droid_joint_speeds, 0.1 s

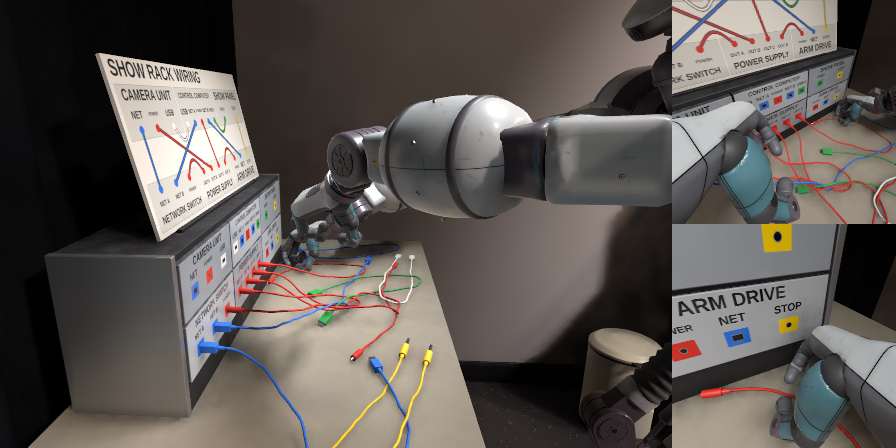R joints 100 48 -92 84 34 -42 113, 933 -276 800, 33 43 -84, 79 -61 0, 11, tips 24 36 133, 26 80 136, 9 54 93. L joints 120 53 -95 100 95 -40 34, 783 117 1008, -16 -44 -88, -94 35 -1, 21, tips 24 -30 133, 25 -87 135, 9 -55 93. Torso joints 422. Base. Camera 698 960 1275, 8 -96 -26, -100 -8 -1

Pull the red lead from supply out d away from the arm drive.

[0.00, 0.00, 0.00, 0.00, 0.00, 0.00, 0.00, 0.96, 0.000, 0.000, 0.000, 0.001, -0.010, 0.000, 0.000, 0.000, 0.000, 0.00, 0.00, 0.00, 0.00, 0.00, 0.00, 0.00, 0.82, 0.000, 0.000, 0.000, 0.000, 0.000, 0.000, 0.000, 0.000, 0.000, 0.000, 0.000, 0.000, 0.00]
